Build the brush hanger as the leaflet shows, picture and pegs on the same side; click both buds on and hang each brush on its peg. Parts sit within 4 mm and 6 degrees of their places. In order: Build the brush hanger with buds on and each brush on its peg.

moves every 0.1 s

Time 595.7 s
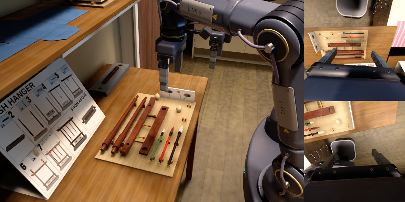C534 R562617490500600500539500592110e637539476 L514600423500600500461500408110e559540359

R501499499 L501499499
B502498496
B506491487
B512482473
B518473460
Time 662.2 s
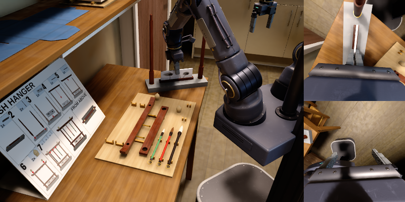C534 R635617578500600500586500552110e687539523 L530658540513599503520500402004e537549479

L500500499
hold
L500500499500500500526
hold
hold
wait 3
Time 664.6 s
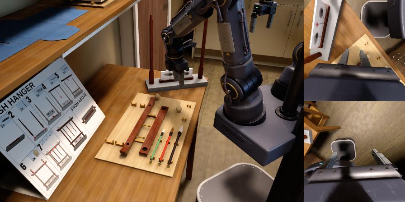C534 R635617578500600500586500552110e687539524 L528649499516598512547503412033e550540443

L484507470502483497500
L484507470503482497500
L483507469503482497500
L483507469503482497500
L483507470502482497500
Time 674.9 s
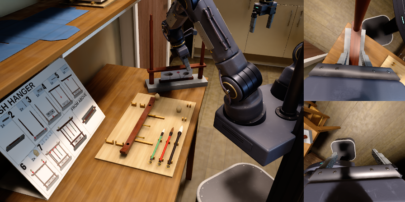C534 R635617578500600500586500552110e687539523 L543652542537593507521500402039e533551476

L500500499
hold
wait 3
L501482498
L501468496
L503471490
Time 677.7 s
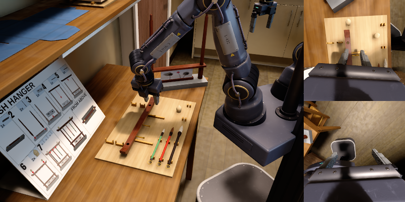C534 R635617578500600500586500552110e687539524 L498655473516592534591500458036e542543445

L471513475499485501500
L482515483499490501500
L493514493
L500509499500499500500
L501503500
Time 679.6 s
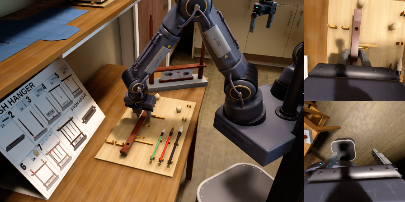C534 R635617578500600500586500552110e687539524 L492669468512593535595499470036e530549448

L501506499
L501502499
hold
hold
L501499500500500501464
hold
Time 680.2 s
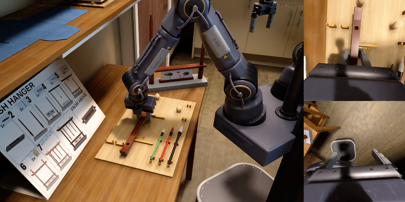C534 R635617578500600500586500552110e687539524 L492670468511593535595500470036e529550448

hold
L501500499
hold
hold
hold
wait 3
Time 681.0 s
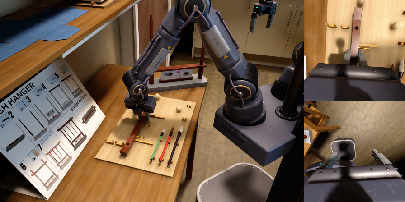C534 R635617578500600500586500552110e687539524 L492670468511593535595500470021e529550448

L501488499
L501476500
L503468503500501500500
L507467508501504499500
L514464517501508499500
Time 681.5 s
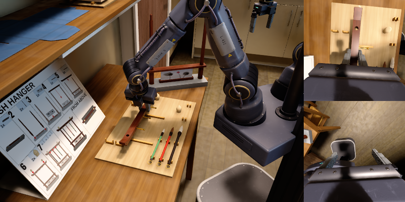C534 R635617578500600500586500552110e687539524 L493658469512593536595500468021e537545446

L521460525500511500500
L525459530500513500500
L526458532501513499500
L526458532501513499500
L526459531501513499500
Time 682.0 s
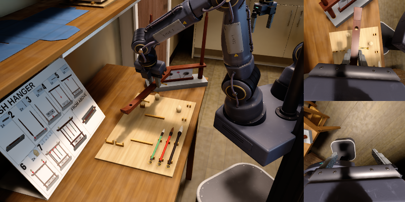C534 R635617578500600500586500552110e687539524 L505638484520592533585500448021e552539440

L526459531501514499500
L526459531502514499500
L526458531502514499500
L526459530501514499500
L526458529501514500500
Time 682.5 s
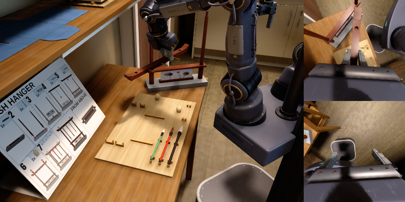C534 R635617578500600500586500552110e687539524 L518617501529592528570500429021e557539435

L526458529502514500500
L526458527502514499500
L526459526501514499500
L526458528501514499500
L526460530501515500500
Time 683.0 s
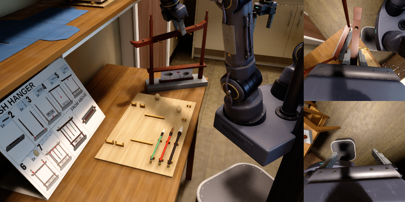C534 R635617578500600500586500552110e687539524 L531595515536591522550501413021e554539438

L526462533500516501500
L524467535499515501500
L522472540499516502500
L518480539498515503500
L512494526499509502500
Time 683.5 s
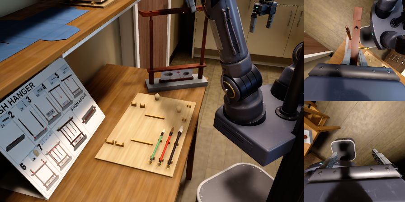C534 R635617578500600500586500552110e687539524 L543579535537592509523500403021e545541457

L506506510500503501500
L501507500
hold
hold
hold
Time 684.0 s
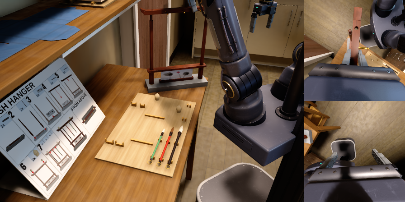C534 R635617578500600500586500552110e687539523 L544581538537593508521500402021e544541459

hold
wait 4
L498501508e493504509
L497503516
L497505513
L500504504
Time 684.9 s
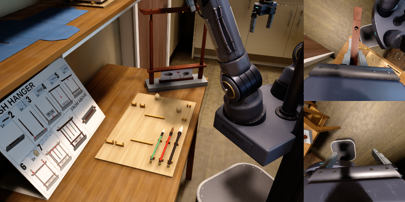C534 R635617578500600500586500552110e687539524 L543582542537593508521500402021e542543464

L501505499
L501506498
L500504499
hold
hold
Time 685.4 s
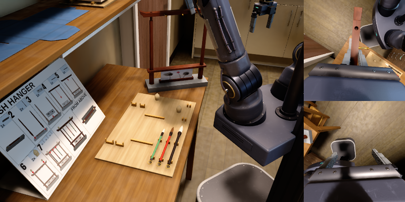C534 R635617578500600500586500552110e687539523 L543585542537593508521500402021e542543463

hold
L501504499
L501509499
L500511499
L500510498500500500517
L500507499
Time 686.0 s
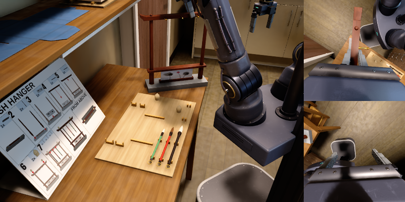C534 R635617578500600500586500552110e687539523 L543589542537593508521500402021e542543462

L500503499
hold
hold
hold
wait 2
L501479497
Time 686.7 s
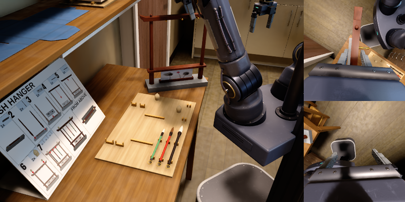C534 R635617578500600500586500552110e687539524 L543590542537593508521500402038e542543462

L501462495500499500497
L500465488501498500500
L499483480502496499500
L498494466503492498500
L497501454504490498500
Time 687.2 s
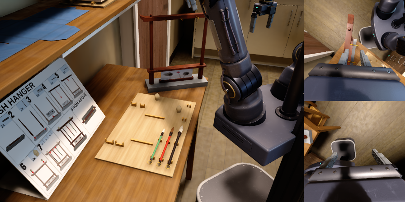C534 R635617578500600500586500552110e687539523 L542578532537592514529503404035e545541454

L495514451504489499500
L493527456502490499500
L492538462500491499500
L492543467499492499500
L492547470498493500500
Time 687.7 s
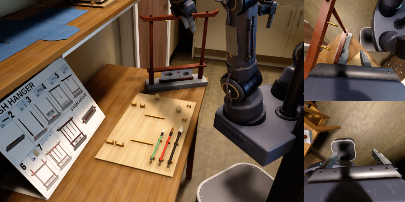C534 R635617578500600500586500552110e687539524 L538595512536591522544504411035e558539433

L492547473498494500500
L492548474498493500500
L492548473498493500500
L492547474498493500500
L492548474498494500500
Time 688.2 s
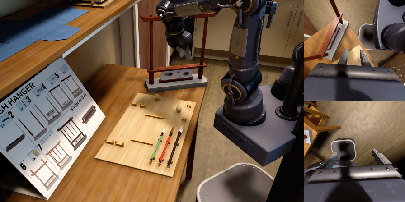C534 R635617578500600500586500552110e687539524 L534620499534591524555501416035e563539430

L492549475498493501500
L493550475498493501500
L494548476498493501500
L494549476499492501500
L494549476499492502500
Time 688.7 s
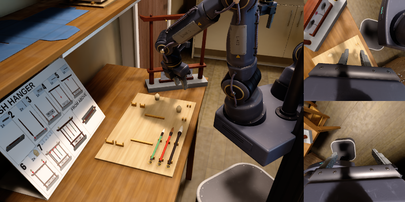C534 R635617578500600500586500552110e687539524 L530647486530592526566500424035e558539435

L495545478499493502500
L497536485
L498524494499498501500
L500511499
hold
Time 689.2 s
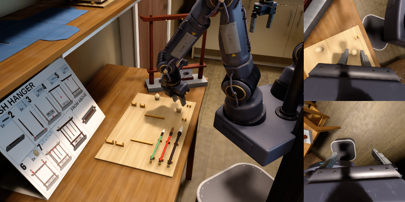C534 R635617578500600500586500552110e687539524 L529661481527593526569500428035e548540442

hold
hold
L500508500
L500516500
L501520500
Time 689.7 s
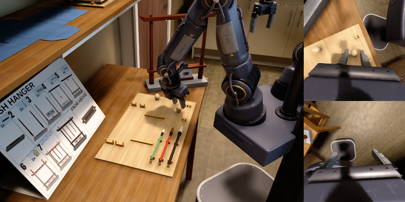C534 R635617578500600500586500552110e687539524 L529665481527593526569500428035e545541444

L501519499
L501514499
L500508499
hold
hold
hold
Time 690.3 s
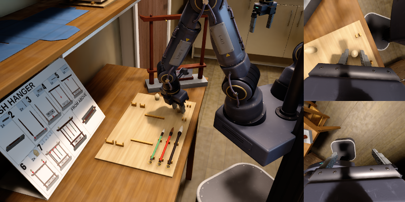C534 R635617578500600500586500552110e687539524 L529670481527593526569500428035e539544448

L501500500500500500465
hold
hold
hold
hold
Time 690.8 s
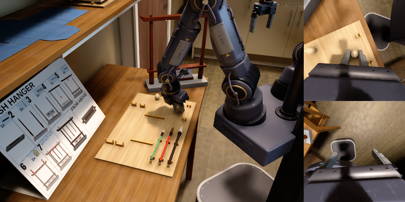C534 R635617578500600500586500552110e687539524 L529670482527593526569500428023e539544448

hold
hold
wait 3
L501487499
L501475500
L503467503
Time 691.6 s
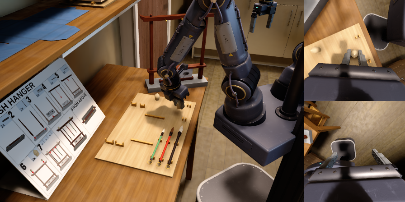C534 R635617578500600500586500552110e687539524 L529664482527593526569500428022e544542445

L506465508
L512459517
L517456524500500499500
L519453528
L519453528
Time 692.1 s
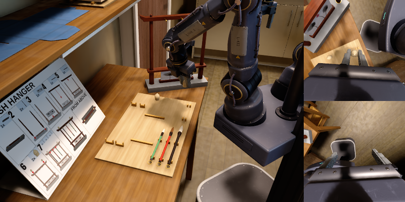C534 R635617578500600500586500552110e687539524 L536642492527593525570499428022e560539433

L518451527500500498500
L517450525
L517449525
L516450524500501499500
L515450524
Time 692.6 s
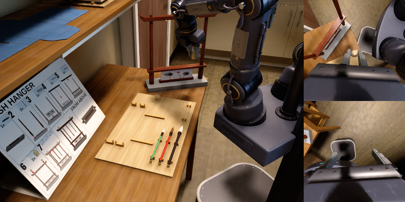C534 R635617578500600500586500552110e687539524 L545616505528593524569498428022e565540426

L515449524
L515450523
L515449525
L514452527
L514454531
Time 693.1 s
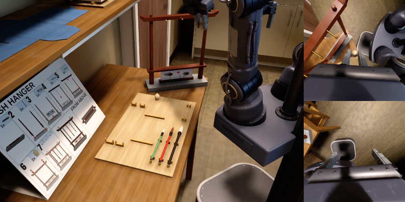C534 R635617578500600500586500552110e687539524 L552590518528593524569498428022e561540429

L513459537
L512465544501500500500
L510475550501500501500
L508486549502499501500
L505499534
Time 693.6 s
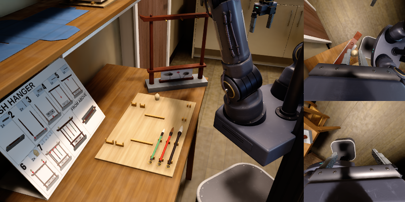C534 R635617578500600500586500552110e687539524 L557577541527593525569499428022e548540449

L502508514
L500509502
hold
L500500499
hold
L502500500500500501500
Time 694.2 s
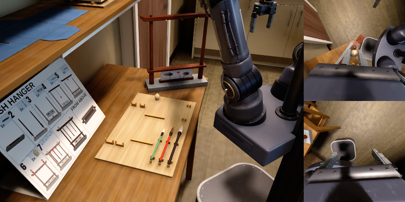C534 R635617578500600500586500552110e687539524 L557579543527593526570500428022e547540451

L507502506
L513504511
L511505509
L505505502
L501505498
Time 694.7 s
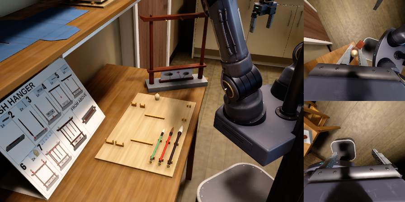C534 R635617578500600500586500552110e687539524 L561581547526593526570500428022e547540454

L500506498
hold
L500502499
hold
hold
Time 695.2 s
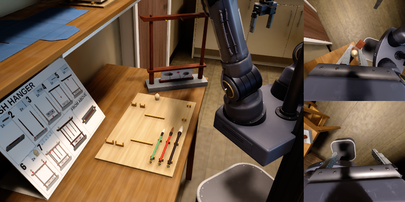C534 R635617578500600500586500552110e687539524 L561583546527593526570500428022e547540454

L500503499
L500506499
L500508499
L500510499
hold
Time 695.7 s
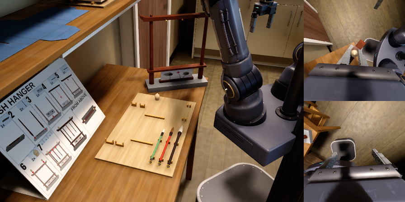C534 R635617578500600500586500552110e687539524 L561584546527592527570501428022e547540453

L500510499
hold
hold
L500502499
L500496499
L501494500
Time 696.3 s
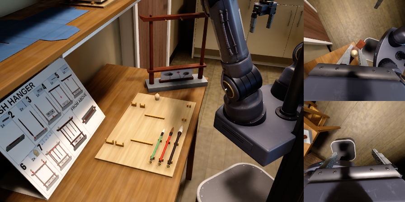C534 R635618578500600500586500552110e687540524 L561584547526593526570500428022e547540454

L501494499
hold
hold
hold
L500501498
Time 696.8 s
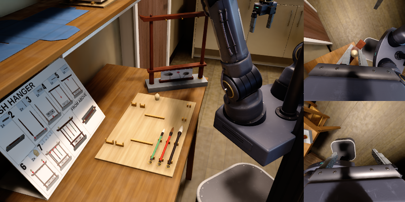C534 R635617578500600500586500552110e687539524 L561583547526593526570500428022e547540454

L500503498500500500516
L500503499
L501502499
hold
hold
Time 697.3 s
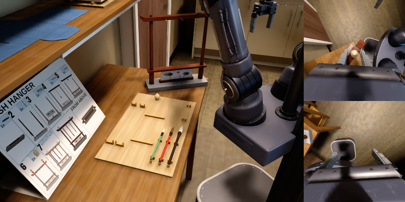C534 R635617578500600500586500552110e687539524 L561584547526593526570500428038e547540454

L500499499
hold
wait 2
L500477498500501500500
L499457497500502500497
L498463495501506502500
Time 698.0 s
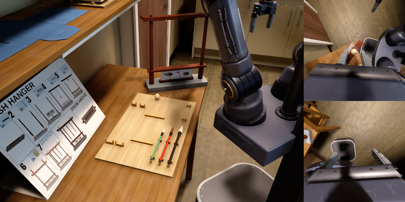C534 R635617578500600500586500552110e687539524 L560573546527593526568501427038e547540455

L495484492502509503500
L492499488502514505500
L490504485502517506500
L489506484502518506500
L489505484503518506500
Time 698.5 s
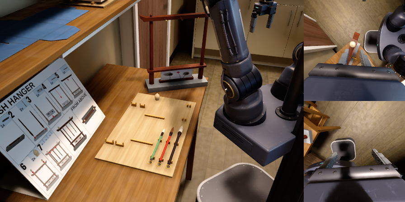C534 R635617578500600500586500552110e687539524 L556574540525594523546509412035e547540452

L490505484502519506500
L490505485501519506500
L490505485501518506500
L491505485501518506500
L491504485501518506500
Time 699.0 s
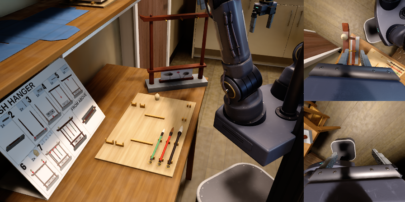C534 R635617578500600500586500552110e687539524 L550576532521596517512515402035e549540448

L491505486501519506500
L491505486501519506500
L491505485500519506500
L491505485500518506500
L491507486500518506500
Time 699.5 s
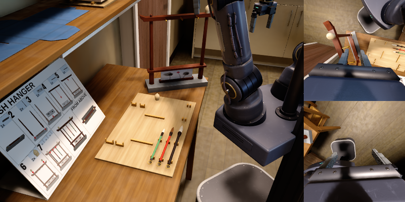C534 R635617578500600500586500552110e687539524 L545579526516598512478516404035e550540444

L490508487500519506500
L490509488500519506500
L491510489500519505500
L491511489499519505500
L490512489499519505500
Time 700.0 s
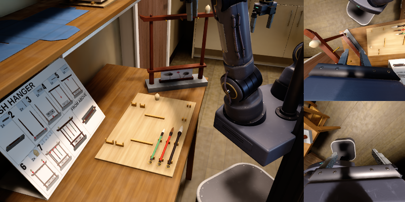C534 R635617578500600500586500552110e687539524 L540585520510599507445511417035e552539441

L490513489499519505500
L490514490499519505500
L490515491498519505500
L489515492498518505500
L489516492498518504500
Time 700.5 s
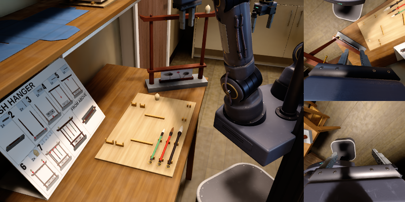C534 R635617578500600500586500552110e687539524 L534593516503600502420504440035e553539439

L490516492498519504500
L490516492498519505500
L489516492498518505500
L489517492498519505500
L489517492498519505500
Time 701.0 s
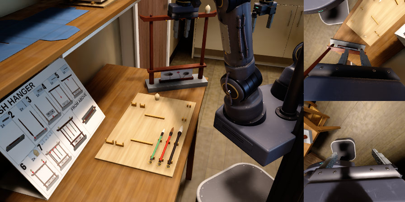C534 R635617578500600500586500552110e687539524 L529602512495600499404495471035e554539438

L490516492498519504500
L489516492498519504500
L489516493498519505500
L490516493498519505500
L490516494498519504500
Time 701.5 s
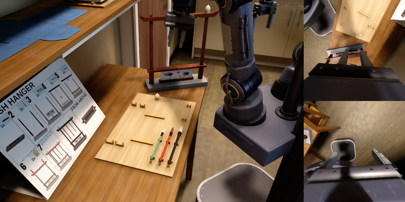C534 R635617578500600500586500552110e687539524 L523611509487599498401487506035e555539437

L490516494498519504500
L491516494497519504500
L492516495497519504500
L492517496497519504500
L492516496497519503500
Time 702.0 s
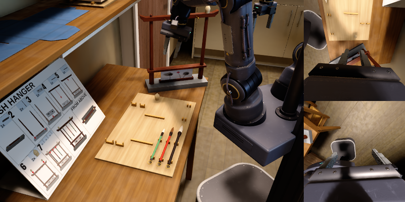C534 R635617578500600500586500552110e687539524 L518620507480598499410482540035e555539437

L493516496497519503500
L493516497496519503500
L494516497496518503500
L494516498496518503500
L494516498496519503500
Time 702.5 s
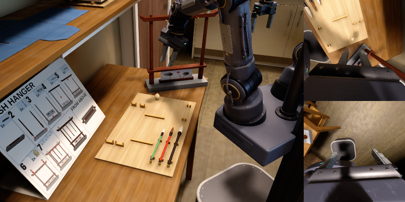C534 R635617578500600500586500552110e687539524 L514629506474597499430482569035e553539439

L494517498496519503500
L494516498496519503500
L494516498496519503500
L494517498495519503500
L494517498496519503500
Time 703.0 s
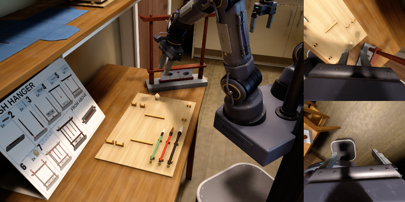C534 R635617578500600500586500552110e687539524 L511638505470595501458486590035e551540442

L495516498496519503500
L495516497496519503500
L494516498496519503500
L494516498496519503500
L494516498495519503500
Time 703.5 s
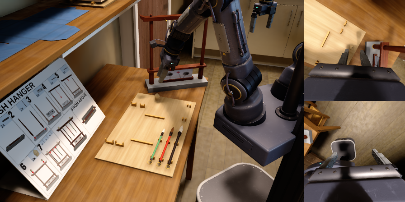C534 R635617578500600500586500552110e687539524 L507647505466594505492492599035e547540445

L495516498496519503500
L495515499496518503500e489504505
L497509499498511502500
hold
hold
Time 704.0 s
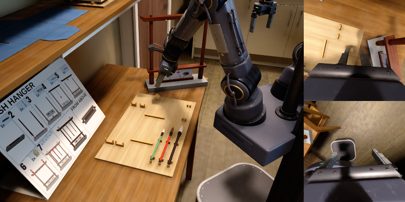C534 R635617578500600500586500552110e687539524 L505652505464593508513496599035e544542447

L501499499
L500501499500501500500
L498508499498508501500
L496515499497514502500
L497519499497512502500
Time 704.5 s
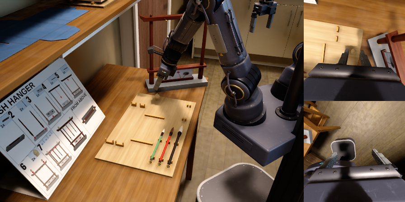C534 R635617578500600500586500552110e687539524 L504656505464593510525499597035e542543449

L499518499
L501511499500501500500
L501504499
hold
hold
